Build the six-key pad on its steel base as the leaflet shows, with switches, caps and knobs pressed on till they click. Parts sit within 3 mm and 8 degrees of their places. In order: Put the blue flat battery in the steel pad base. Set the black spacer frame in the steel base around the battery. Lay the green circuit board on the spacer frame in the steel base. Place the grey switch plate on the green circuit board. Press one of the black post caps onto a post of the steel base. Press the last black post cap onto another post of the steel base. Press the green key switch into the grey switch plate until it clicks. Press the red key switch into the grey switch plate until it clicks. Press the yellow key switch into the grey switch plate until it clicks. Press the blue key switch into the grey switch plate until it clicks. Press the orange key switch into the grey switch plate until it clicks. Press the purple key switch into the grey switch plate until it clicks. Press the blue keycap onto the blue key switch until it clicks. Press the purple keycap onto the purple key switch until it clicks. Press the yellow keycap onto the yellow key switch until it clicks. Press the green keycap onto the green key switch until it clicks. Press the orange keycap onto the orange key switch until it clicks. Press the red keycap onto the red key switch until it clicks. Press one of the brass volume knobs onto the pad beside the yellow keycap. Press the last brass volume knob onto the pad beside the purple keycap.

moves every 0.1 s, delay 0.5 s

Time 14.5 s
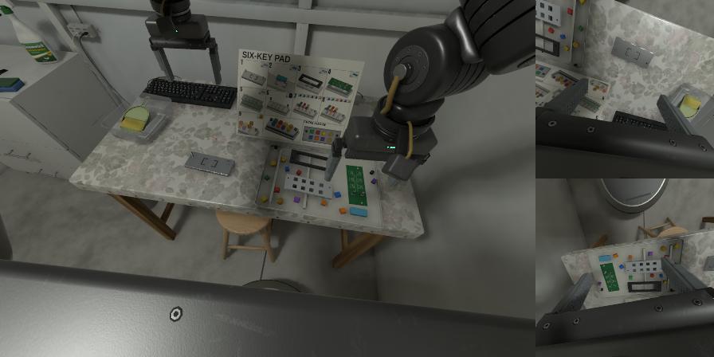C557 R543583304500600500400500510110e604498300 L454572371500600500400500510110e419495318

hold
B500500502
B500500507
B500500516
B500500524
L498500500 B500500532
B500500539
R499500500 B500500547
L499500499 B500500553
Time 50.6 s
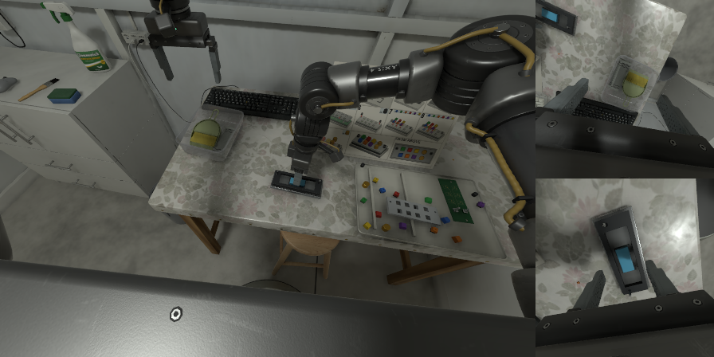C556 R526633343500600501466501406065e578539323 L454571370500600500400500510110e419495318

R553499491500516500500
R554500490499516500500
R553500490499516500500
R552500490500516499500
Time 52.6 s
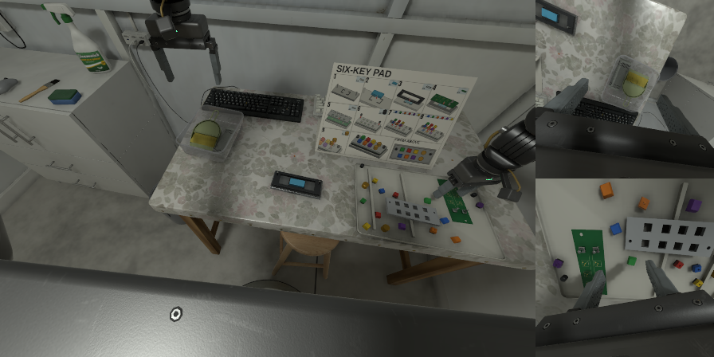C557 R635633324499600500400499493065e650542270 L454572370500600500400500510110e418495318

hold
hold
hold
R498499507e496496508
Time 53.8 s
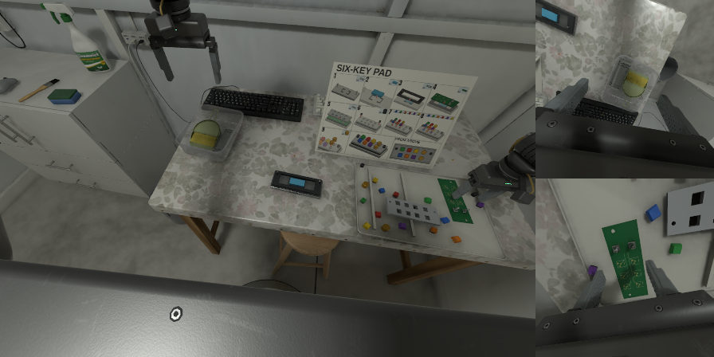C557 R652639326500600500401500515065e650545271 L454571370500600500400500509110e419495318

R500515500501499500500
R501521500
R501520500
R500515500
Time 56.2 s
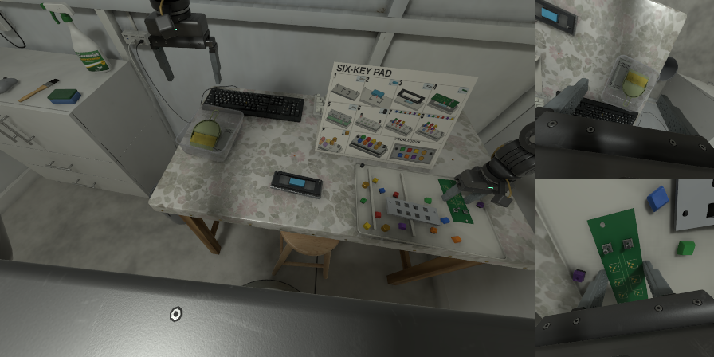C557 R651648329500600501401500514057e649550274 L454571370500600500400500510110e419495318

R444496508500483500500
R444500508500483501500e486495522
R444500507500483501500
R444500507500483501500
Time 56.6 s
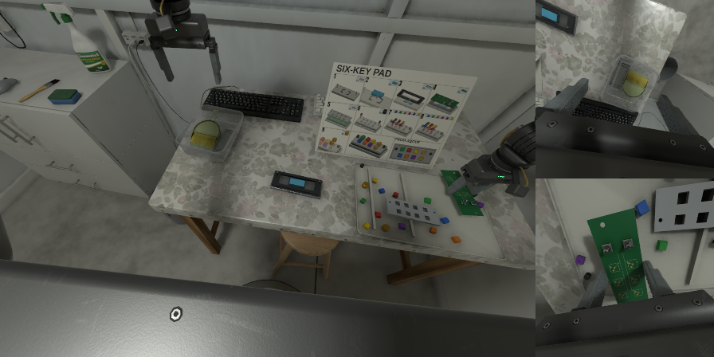C556 R645635330500600501400500503057e649543273 L454572370500600500400500510110e419495319

R443500507500483500500
R444500507500483500500
R444499508500483500500e471497532
R445500507500483501500e468495531
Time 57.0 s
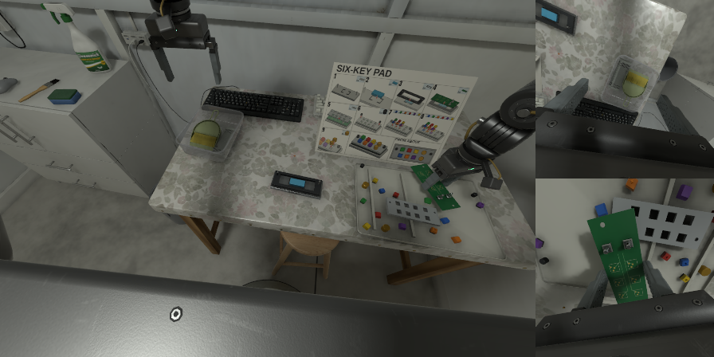C557 R622632333500600500402501478057e644540281 L454571370500600500400500510110e419495318

R444500507500483501500e465497531
R444500507500483500500
R444499508500483500500
R445500507500484500500
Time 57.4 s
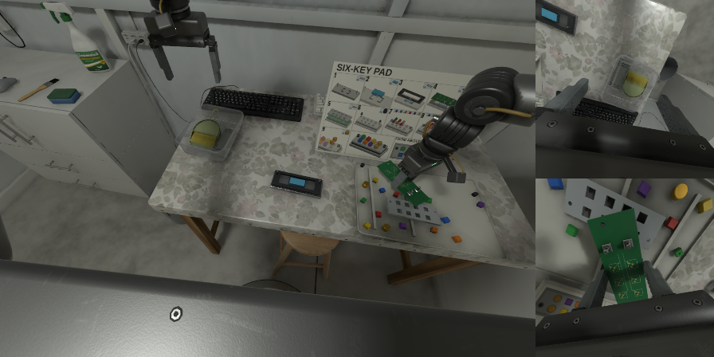C557 R599632336501600500411501455057e635539293 L454571370500600500400500509110e419495318

R444500507500483500500
R444499507500483500500e453499523
R444499508500483501500e451497520
R443500508500483501500e451497517
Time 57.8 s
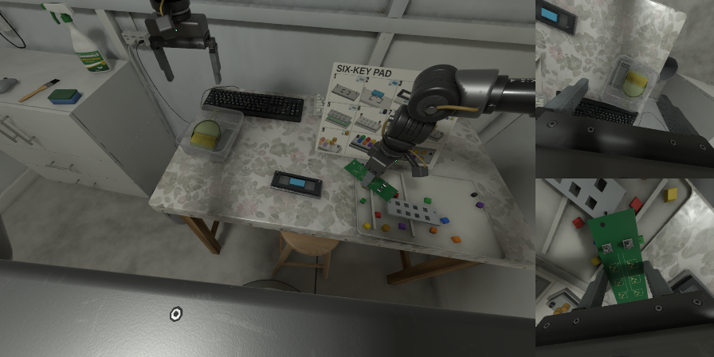C557 R576633339500600500425500434057e620539306 L454572370500600500400500510110e419495318

R444501507500483500500
R449504506500485500500
R457508505501487500500
R471512504501490501500
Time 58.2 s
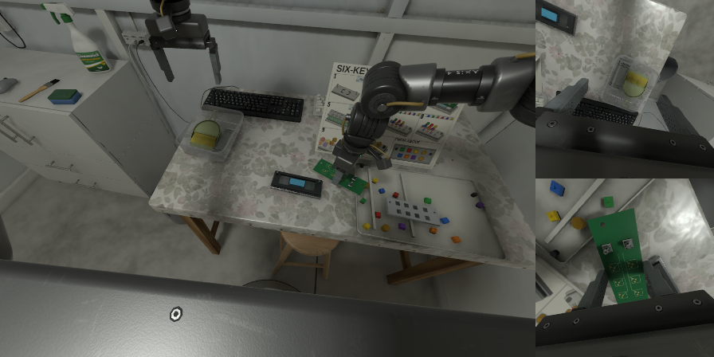C557 R553633341501600500443500418057e602539317 L454572370500600500400500510110e419495318

R485514502500493500500
R495509501500496500500
hold
hold
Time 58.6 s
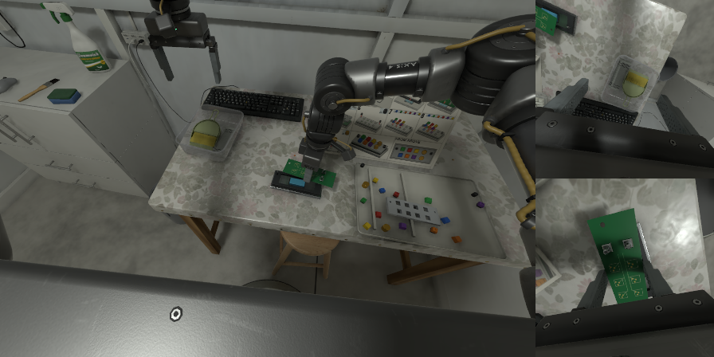C557 R530633344500600499464500407057e581539323 L454571370500600500400500509110e419495318

hold
R505500495500500501500
R509501491500500502500
R507502492
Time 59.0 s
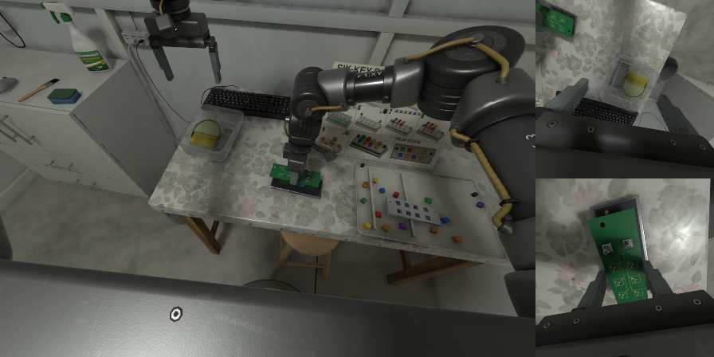C557 R521638346501600500474500403057e572542324 L454571370500600500400500510110e419495318

R503502496
hold
hold
hold
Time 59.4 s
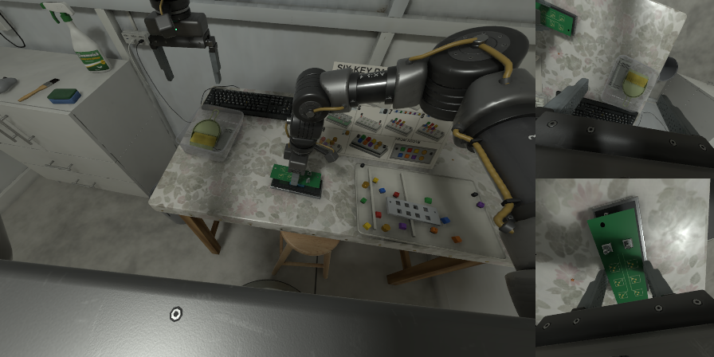C557 R523638344500600500475500403057e573542324 L454571370500600500400500510110e419495318

hold
hold
R501500500
R501501500
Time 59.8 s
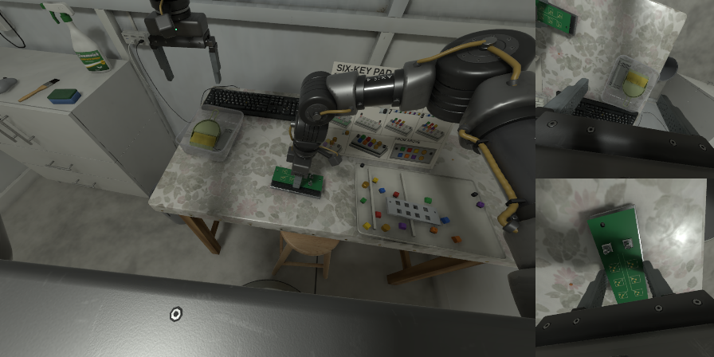C557 R524638343498600500475500403057e577543324 L454571370500600500400500510110e419495318

R501503500
R500505500
R500506500
R500506500
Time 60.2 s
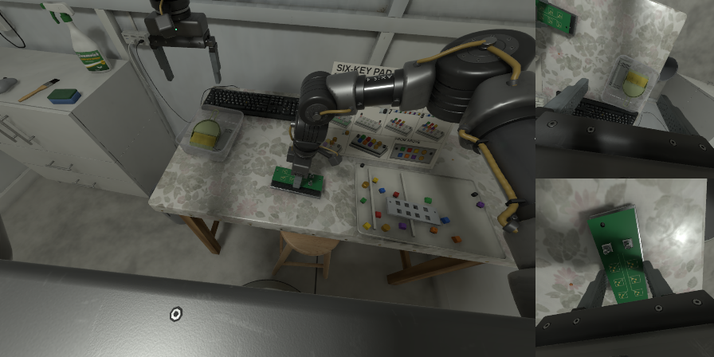C557 R524638343499600500475500403057e576543324 L454571370500600500400500510110e419495318

R500506501
R500506500
R500506500
R500506500
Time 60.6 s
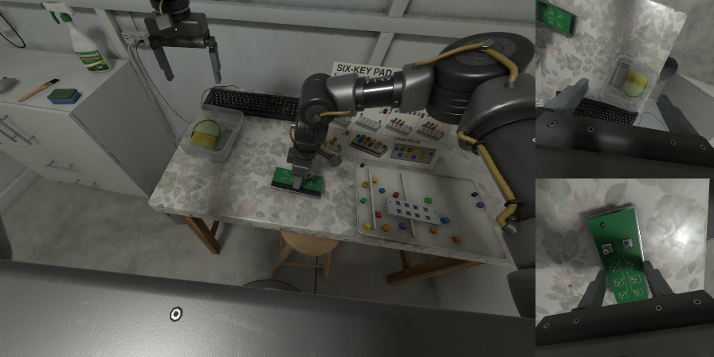C556 R524640343498600500475500403057e577544324 L454571370500600500400500510110e419495318

hold
R500501501
hold
hold
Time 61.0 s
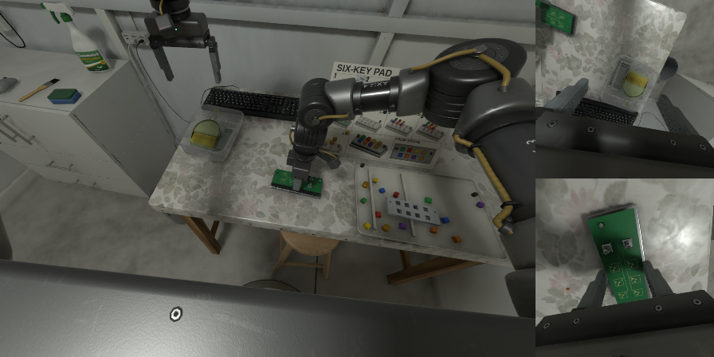C556 R524642343499600500475500403057e576546324 L454571370500600500400500510110e419495318

R500501500501500500510
R500501500500500500508
hold
R500501500500500500500
hold
